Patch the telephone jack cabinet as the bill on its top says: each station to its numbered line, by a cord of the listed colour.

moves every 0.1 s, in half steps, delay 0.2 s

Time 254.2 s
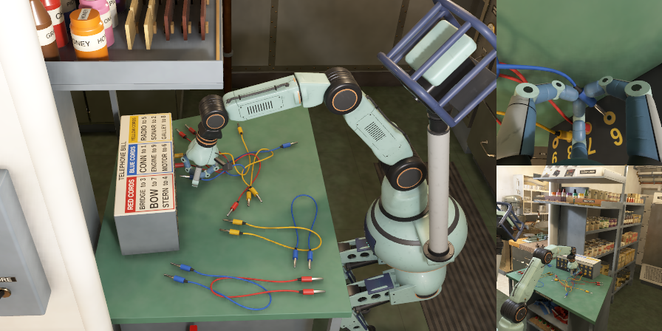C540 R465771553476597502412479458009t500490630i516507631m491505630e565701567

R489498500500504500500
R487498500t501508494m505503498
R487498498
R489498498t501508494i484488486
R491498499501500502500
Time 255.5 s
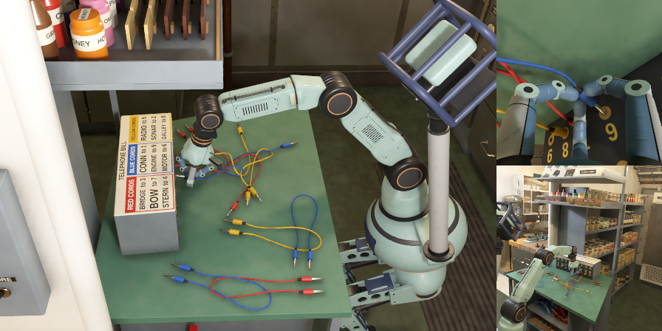C540 R461771553476597503411479459010t500490630i517505631m491507630e562704567

R495482498503500514500t501505496i483491486m504499497
R493486498503500520500t501506496i481491484m506497495
R493492498503500525500t500510495i480495488m513490488
R493496498502500529500
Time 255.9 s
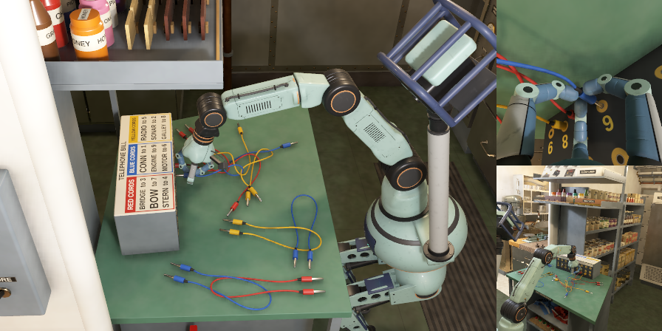C540 R461768552471596504412475459012t500490629i518504631m490508631e565702567

R489498498502500529500i479495487
R487500498503500526500t500509495i478493486m511496492
R487500498503500526500
R488500496502500518500
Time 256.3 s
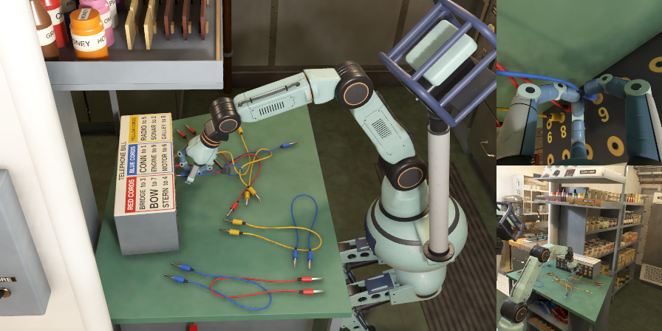C540 R459767552452588505419459459008t500492629i518505633m492502628e572696568

R488500496501500508500
hold
hold
R480500497499502504500
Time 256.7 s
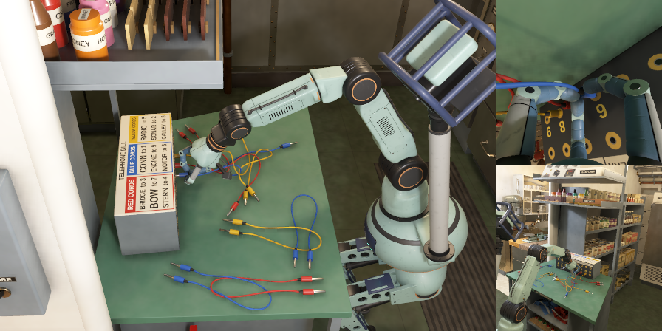C540 R458766552442581507425450458008t500492629i518504633m492502628e576694568

R469500496500502506500
R468502494499500504500
R475500496499500504500
R475502496
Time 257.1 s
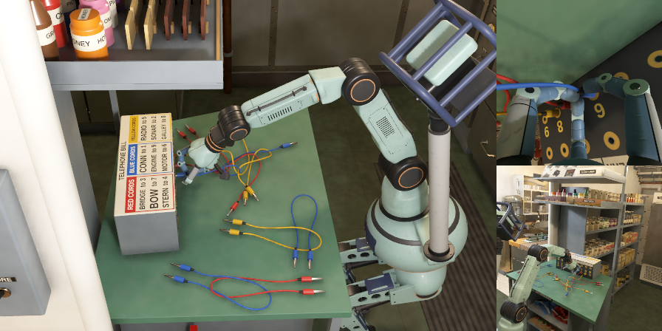C540 R456766552440580507425448458008t500491629i519504633m492501628e575694568

hold
R478502497501500502500
hold
R480502497i478494485m510497492
R487502498t500508497i482496489m506499496
R493502498t500500501i490500495m499504501
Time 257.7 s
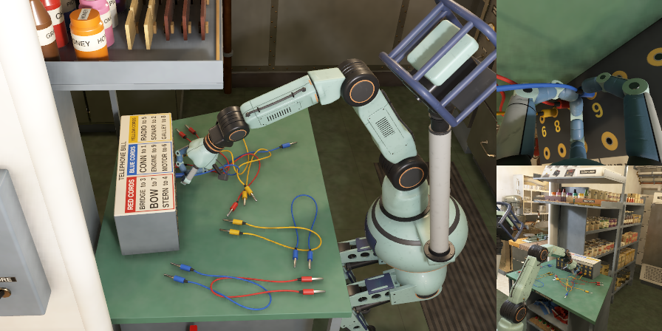C540 R455766552439579507426447458009t500490629i519502633m492500628e574695567

R496502499t500494503i496504499m493507504
R497504499t500493504i497505500m492508505
R504504501t500493504i496505499m494506503
R513502502t500495503i495505499
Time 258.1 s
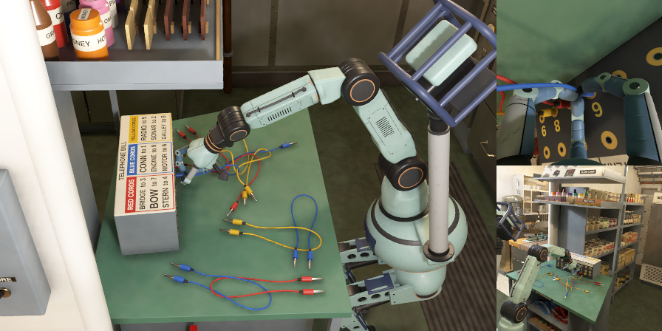C540 R455766552439579507427447458011t500489629i519502633m491503629e575694568

R518496504499498498500t500499501i496504499
R521488505501496496500t500501500i496503499
R524470506499490492500t500502499
R525456506499480485500t500501499i499499499
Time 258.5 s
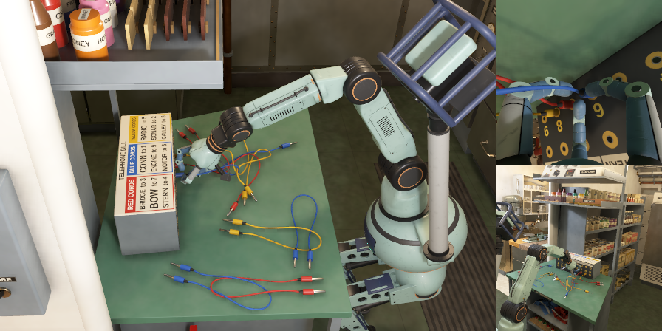C540 R457766552439579506427447457020t500481634i515510633m485509632e577693568

R525448504500476483500i501498500
R522448501500476483500
R515458501499478485500i501498500
R510470503500484489500
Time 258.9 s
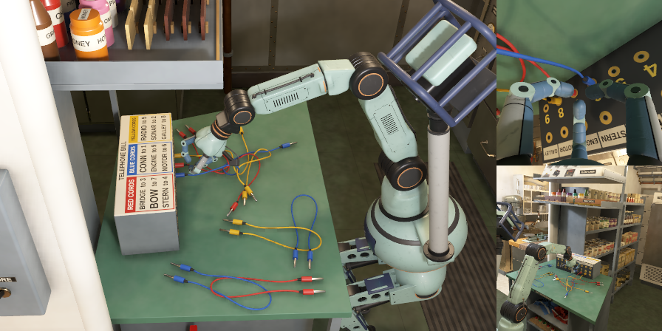C540 R463757553446584499428453448018t500483633i513510632m485509632e581690570

R504486501
hold
hold
hold
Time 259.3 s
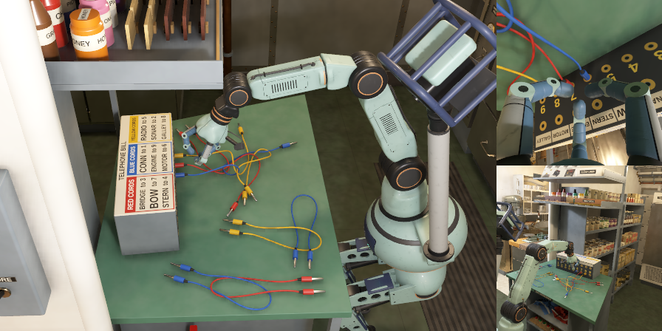C540 R466751553453588494431459440018t500483633i514508632m485509632e581691571

R506502500499490498500t500495500i505503500m496502500
R512504498501476496500
R520506497502458493500
R526508495503442490500
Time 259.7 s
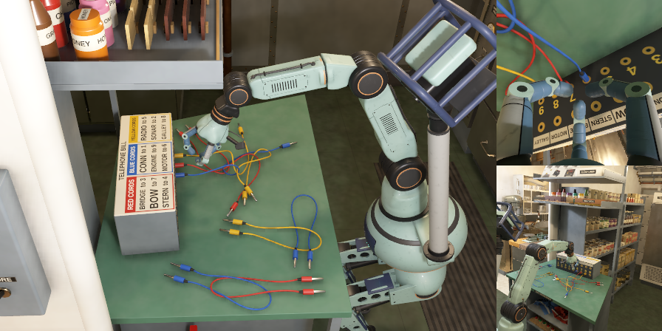C540 R467751553454589491434460436023t500481633i516509632m483510632e581690571

R531510493505430490500
R533512492507424489500
R535512492507422489500
R536510489507422491500
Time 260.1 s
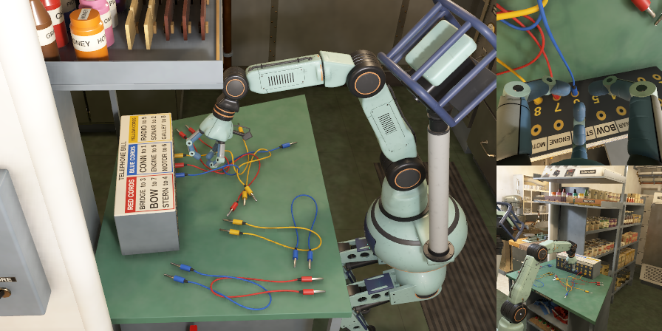C540 R473753551468592476467466412028t500478633i519511632m481511632e581691573

R537512491511424494500
R537512491511424496500
R536510489511424496500
R536512489512424498500
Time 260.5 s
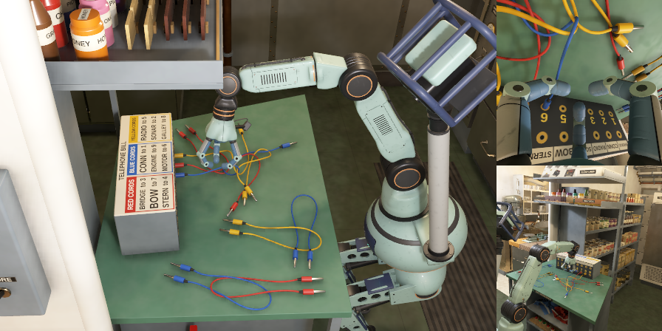C540 R482756549489595471521473406028t500478633i519511632m481511632e576693573

R536512489513426500500
R539512490513424502500
R537510491511428502500
R533508492510436503500
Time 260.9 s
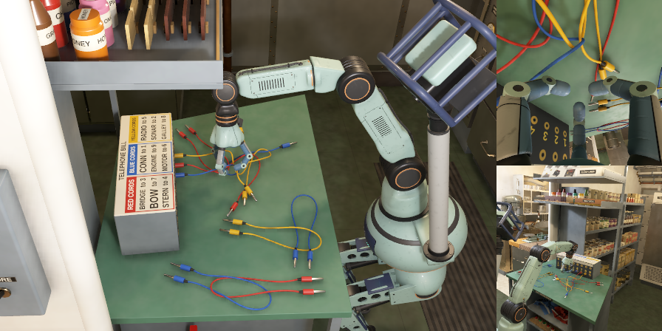C540 R491758547505598479569481430028t500478633i519511632m481511632e574695571

R525508493506452504500
R517506494503468503500
R508502499503484501500
hold
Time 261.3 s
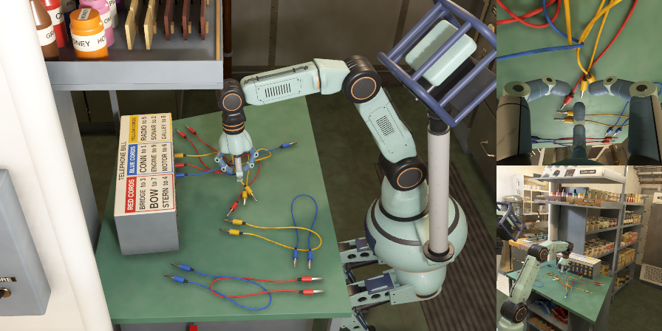C540 R497760546509599488593487465028t500478633i519511632m481511632e577693569

hold
R505500496500512500500t500504500i496498500m503498500
R510502492501524502500t500505498i494497497m506497497
R517504488503542503500t500503500i497498500m503499500
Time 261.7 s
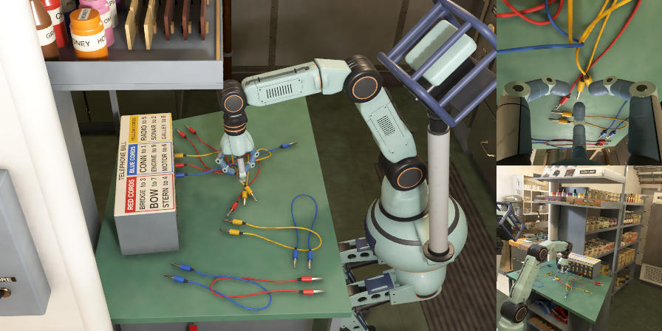C540 R498760545509599489594488468028t500478633i519511632m481511632e577693569

R523504481506560504500t500505497i493496496m507496496
R526504478508570505500t500498500i501500501m499500501
R530506476508574504500t500499501i502501502m498501502
R530506476508576504500
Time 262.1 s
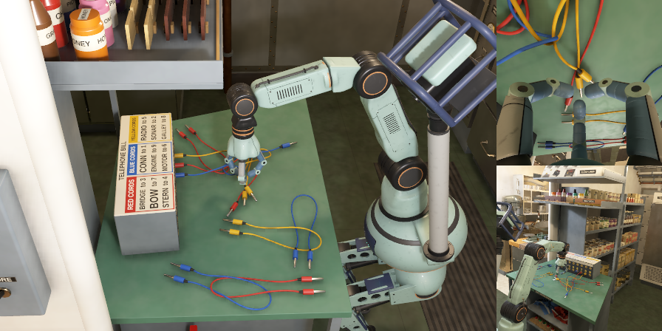C540 R502761542503599490576492436015t500484631i513508630m487508630e583690570

R530508478509572501500
R526518482508560499500
R518530485506548500500
R510540492502528499500
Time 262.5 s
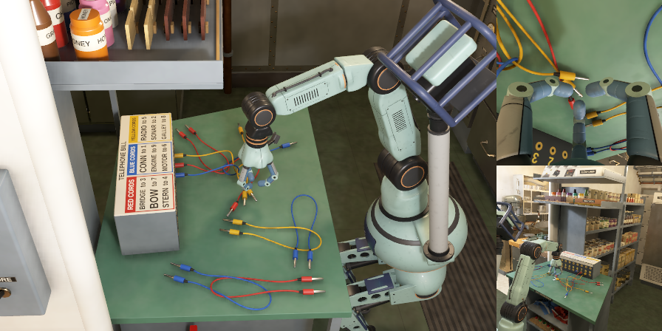C540 R509763538497600497531498405021t500482632i516509633m484509633e591686570

R505546496500510500500
R502542499
R500532500
R500518500
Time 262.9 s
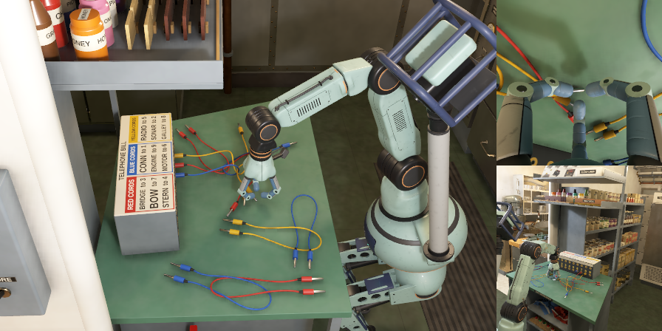C540 R511772536497600499514500401021t500482632i516509633m484509633e590686570

R500508500
R500504500
R500502500
hold
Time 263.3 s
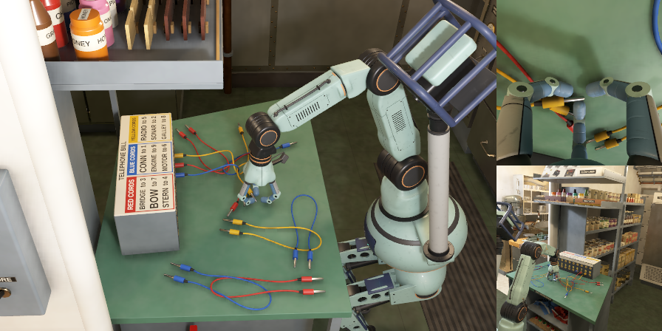C540 R510775536496600499514500401021t500482632i516509633m484509633e589687569

R500502500500502500500
hold
hold
Rt500505500i496498500m504497499
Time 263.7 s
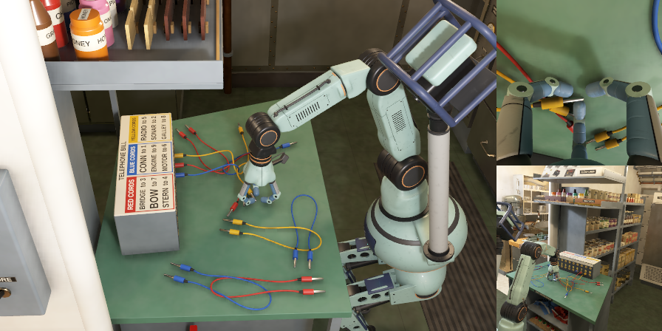C540 R511776536496600499514500401021t500482632i516509632m484509633e589687569

R500504500m504497500
Rt500505500i496498500m504497500
Rt500504500i496498500m504498500
Rt500504500i497498501m504498500
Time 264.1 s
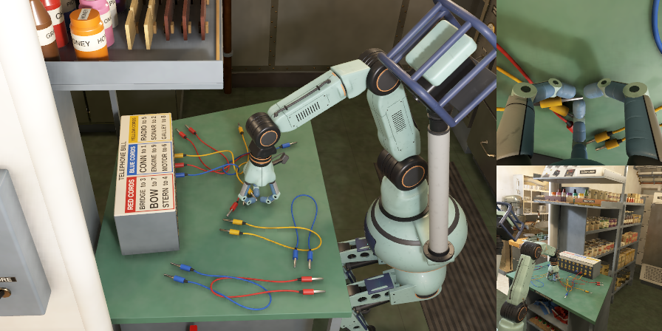C540 R511776536496600499513500401013t500486632i513508632m487507632e589687569

Rt500504500i497498501m500501500
Rt500504501i496498501m499500500
Rt500504500i496498500
Rt500505500i496498500
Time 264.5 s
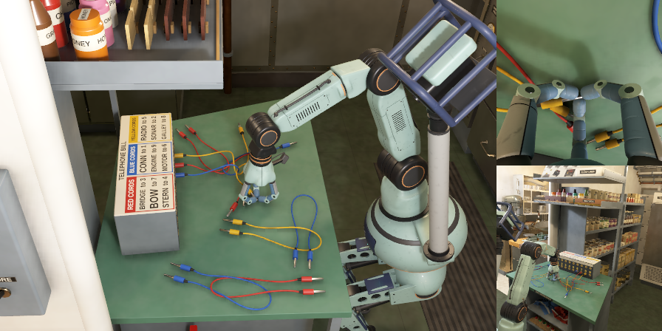C540 R511776536496600499513500401006t500490632i509505632m489507633e589687569

Rt500501499i499499499m502498499
R502496499t500503497i495497496m507496496
R508486499i496497496m506496496
R521478499t500504498
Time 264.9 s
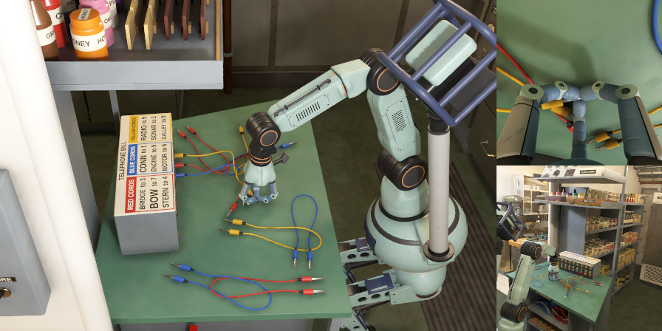C540 R511776536496600499513500401004t500493633i506505632m488507633e589687569

R533480499t500505497i495496496m506497496
R542494498m507496496
R542508498t500505496i494496495m507496495
R529516498t500506496i493495495m508495495
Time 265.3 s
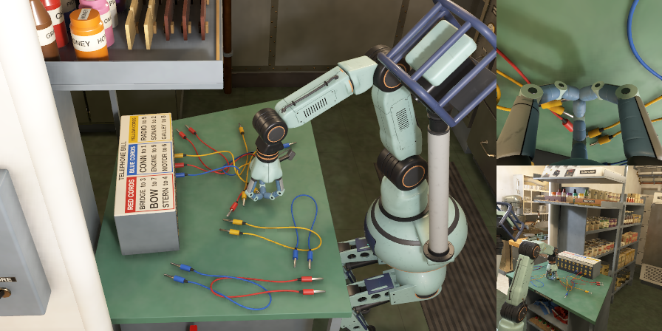C540 R516772536496600499513500401002t500493633i506504632m489506632e594685571

R517516500
Ri492495494m509495494
R502502499
hold
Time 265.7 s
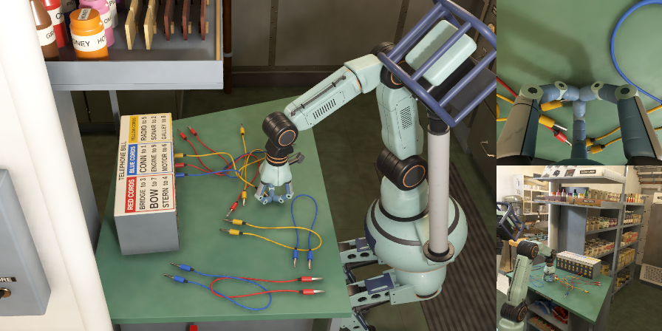C540 R522775536496600499514500401002t500493632i506504632m489506632e598684573

hold
R500498500t500505497i494496496m507496496
Rt500502499i498499499m502499499
Rt500499500i501501500m499501500
Rt500497500i503502500m497502500
Rt500495500i505502500m495502500
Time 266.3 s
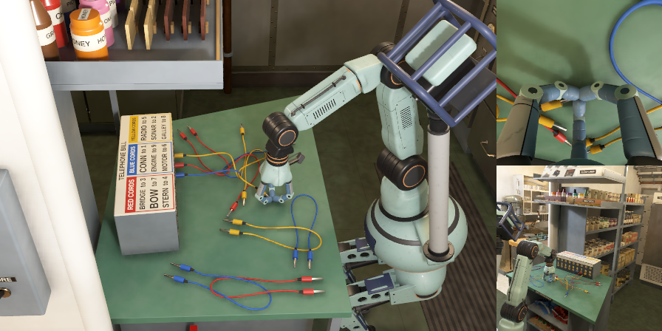C540 R522775536496600499514500401002t500493633i506504632m489506633e598684573

Rt500487500i512506500m489506500
Rm493504500
R500498500m497502500
R500490500
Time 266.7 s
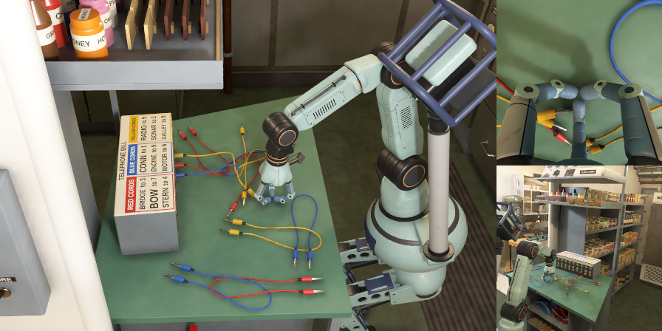C540 R522775536496600499513500401014t500486633i511507632m484509633e598684573

R501482502500496500500
R497470503498486501500
R491464505496472499500
R486470509495452498500
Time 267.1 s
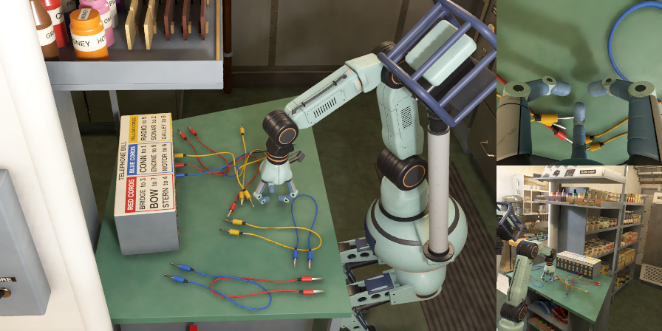C540 R522773536496600499515500401028t500478633i519511632m481511632e599684573

R481480513493436498500
R479484514491426499500
R480486516490424497500
R482486515492426496500
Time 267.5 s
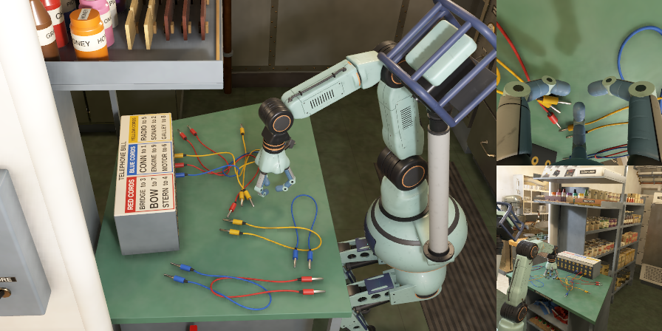C540 R519766538498600494547496412028t500478633i519511632m481511632e599684573

R483488512494432496500
R486490509495450498500
R491496505497468497500
R497498503499484498500
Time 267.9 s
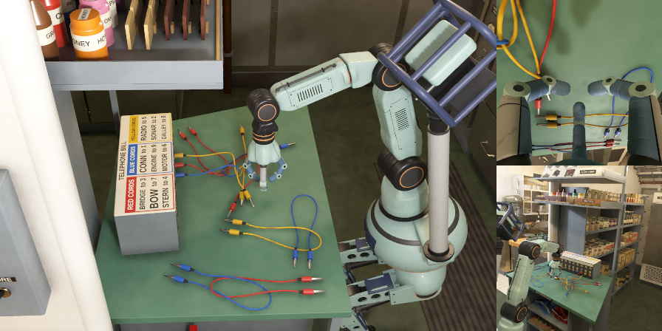C540 R515763541506599489586490450028t500478633i519511632m481511632e594685572

hold
hold
R491498493500496500500
R479496484500492500500
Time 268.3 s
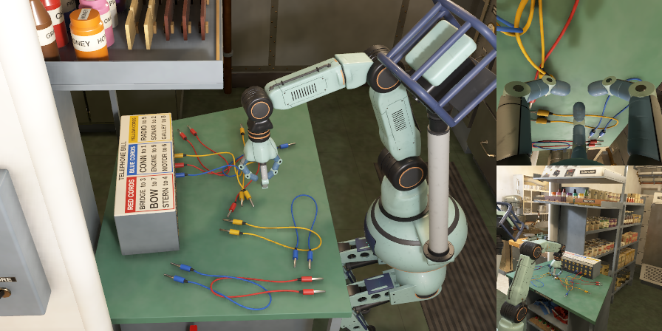C540 R514762541509599489592488464028t500478633i519511632m481511632e591686571

R468496475500490500500
R462496471501486502500
R467498474499488503500
R478498480498492501500
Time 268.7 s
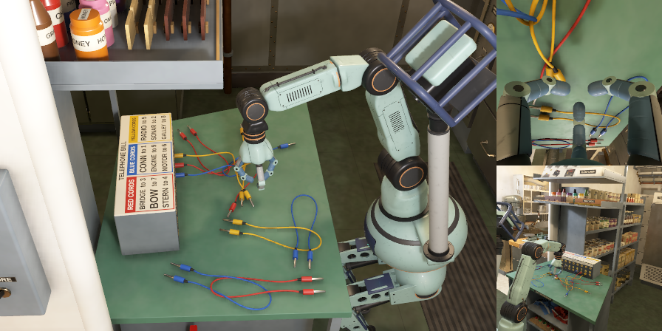C540 R510762538510599490594487468028t500478633i519511632m481511632e587688570

R488498490
hold
hold
hold
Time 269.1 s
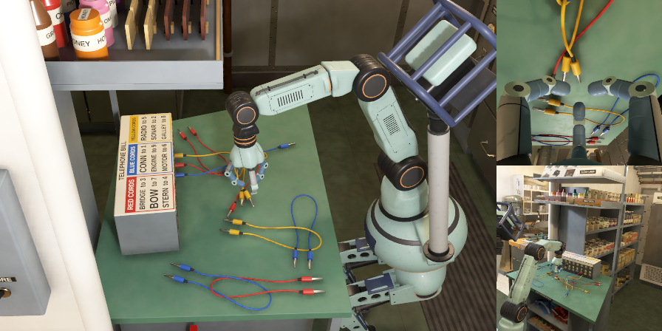C540 R505761534510599490596488475028t500478633i519511632m481511632e581691567

R498504505506506506500
R493510509513514512500
R490516514521524518500
R486520520529532521500
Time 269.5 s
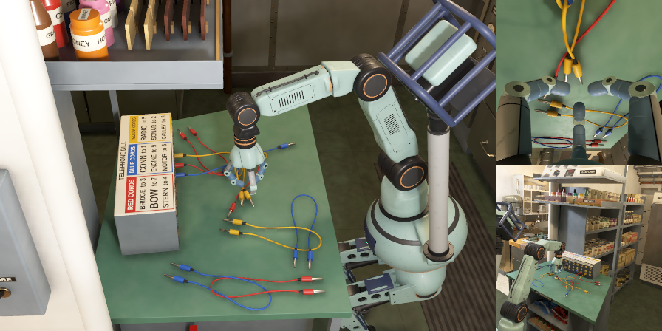C540 R504762534506600493595492471028t500478633i519511632m481511632e582690567

R487524517530530519500
R488528515527526516500
R493530509516516509500
R498528505508506504500
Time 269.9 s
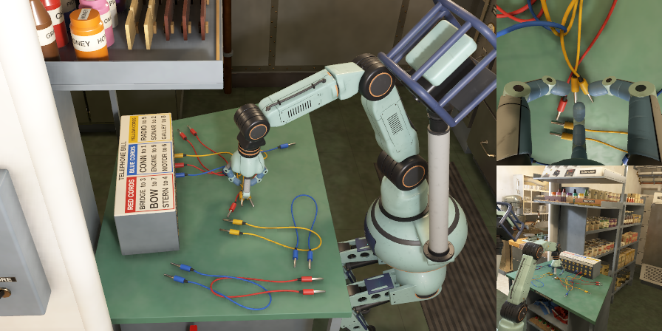C540 R501767539493599513587513452028t500478633i519511632m481511632e584689566

R499520503503502501500
R500512500
hold
hold
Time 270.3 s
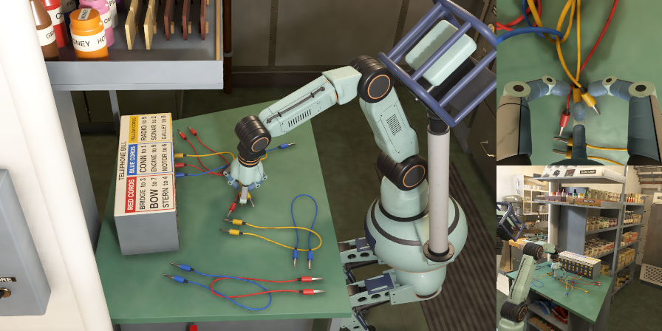C540 R500772540490598519584518448027t500478633i519511632m481511632e583690565

Rt500506499i496498500m503499501
hold
Rt500505500i496498500m503498501
Rt500504500i496497500m503498501
Ri496497500m503498501
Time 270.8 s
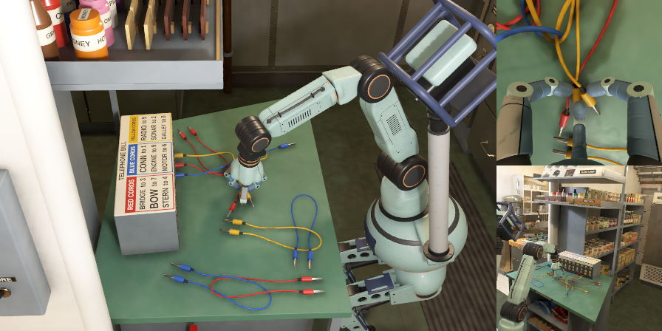C540 R500772540490598518584518448021t500483632i516510633m484509631e583690565

R500502500t500504500i500500499m503498501
Rt500504500i500501499m499501501
Rt500504500
Rt500504500
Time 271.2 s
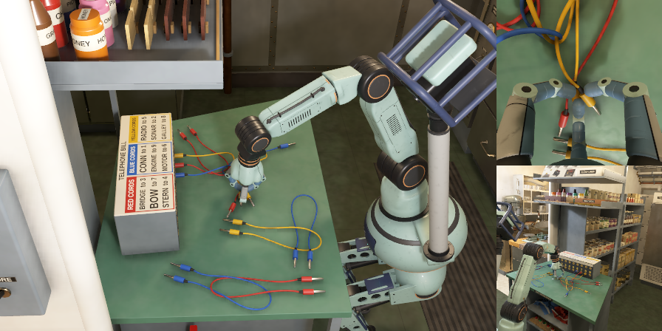C540 R500772540490598518584518448014t500487632i515508634m487506632e583690565

Rt500504500m498502501
Rt500504500
Rt500500499i499499500m500501501
Rt500504497i492495496m507497497
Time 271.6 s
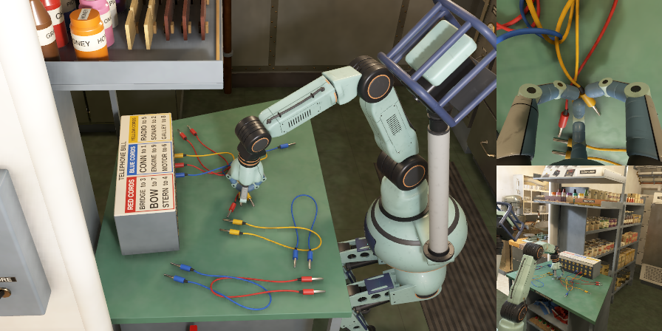C540 R500772540490598518584518448011t500492632i515509633m487507631e583690565

Rt500508493i486491490m513493491
Rt500511491i483490486m516491487
Rt500509494i488493491m512493491
Rt500497503i502501503m497501504
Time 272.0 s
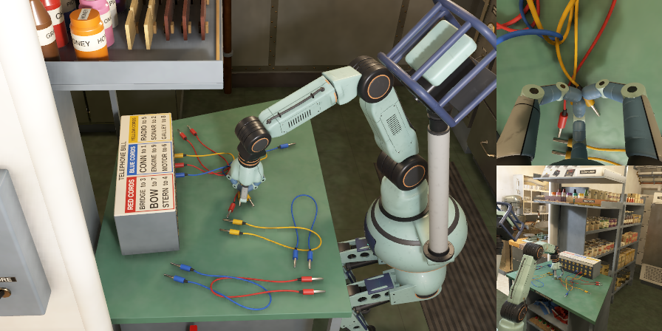C540 R500772540491598518584518448000t500496630i509505630m492505629e583690565

Rt500499504i500500504m500499504
Ri499499503m501498503
Rt500486502i507504501m492504501
Rt500483500i512507500m490506500
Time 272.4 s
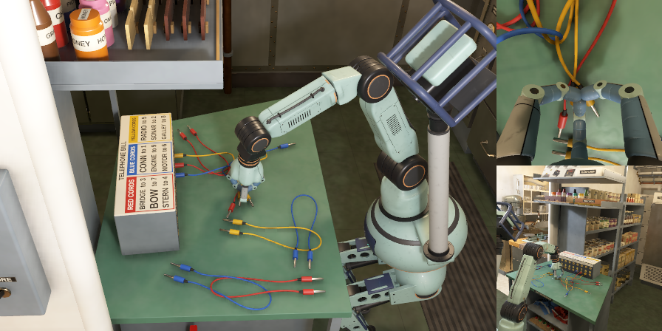C540 R500772540491598519584518448002t500494632i509505632m491505632e583690565

Rt500486499i514508500
Ri509505500m493504500
Ri502501500m497502500
Ri498499500
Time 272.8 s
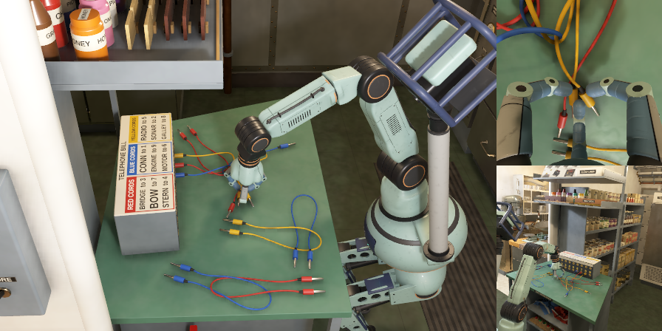C540 R500772540491598519584518448025t500479633i518511632m484510633e583690565

hold
hold
R500498500
R502492499497498499500
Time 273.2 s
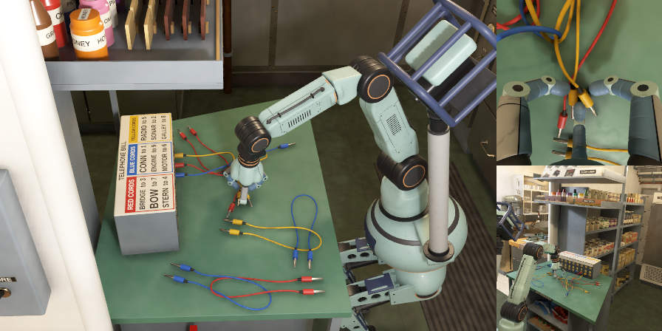C540 R500772540491598519584518448029t500478633i520511632m481511633e583690565

R503484497492494496500
R506474494484488491500
R511468490476480485500
R514466484469472479500
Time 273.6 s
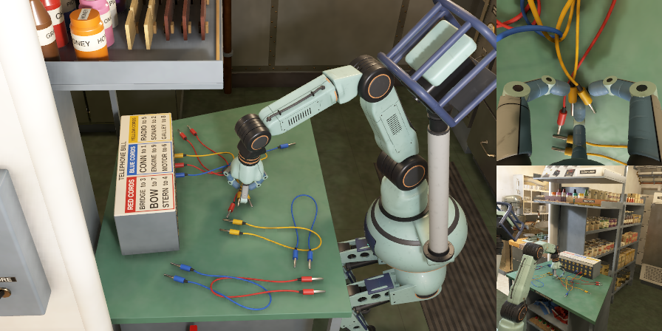C540 R501770539491598516585516450029t500478633i519511632m481511633e583690566

R512472485469472479500
R509482488477480483500
R506488494488488490500
R503494497494494496500
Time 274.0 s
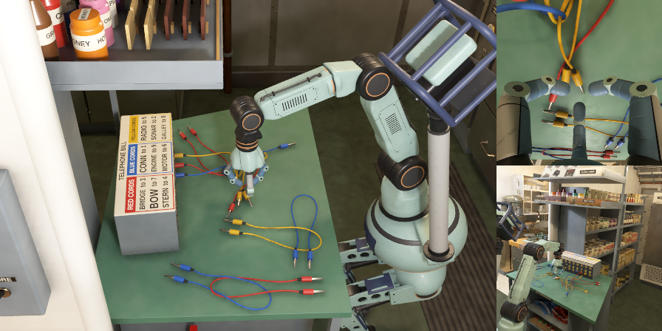C540 R504764536504600495594495465029t500478633i519511632m481511633e583690568

hold
hold
R501502497502512499500t500501500m501499500
R501502497503528501500t500506497i493496496m507495496
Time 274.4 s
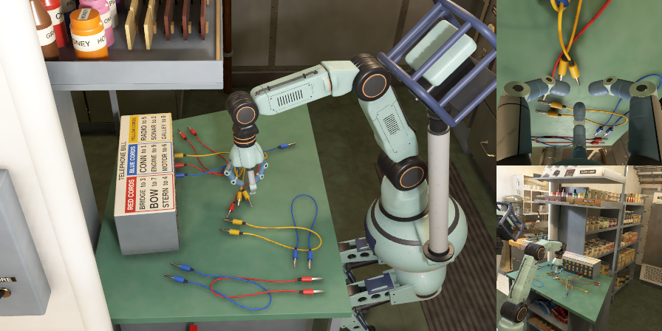C540 R505762535509599489595488471029t500478633i519511632m481511633e582690568

R502504495503548503500t500504500i497498500m503498500
R502504495506564504500t500506497i492495496m508495495
R504504492506576504500t500500501i500500502m499501502
R505504492508580504500t500504498i494496497m507496497
